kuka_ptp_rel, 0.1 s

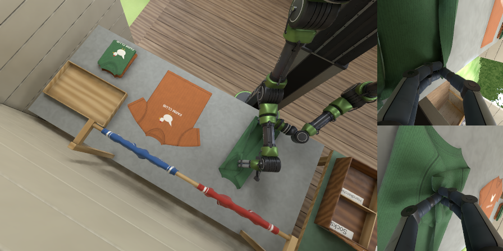R joints -26 20 71 5 -91 95, 560 -64 35, 21 -54 -82, 30 -76 58, 0, tips 0 -5 145, 12 5 147, -12 7 147. L joints -23 -21 95 89 -74 74, 257 -68 26, -9 -70 -71, -9 -70 71, 0, tips 0 7 145, 12 -4 146, -12 -5 147. Torso joints 709. Base. Camera 778 -353 1157, -23 -7 -97, -48 87 5

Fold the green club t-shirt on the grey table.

R: PTP_REL {A1 -0.23, A2 0.19, A3 -0.26, A4 0.00, A5 0.08, A6 0.22}
L: PTP_REL {A1 0.74, A2 0.02, A3 -0.02, A4 -0.21, A5 -0.70, A6 -0.01}
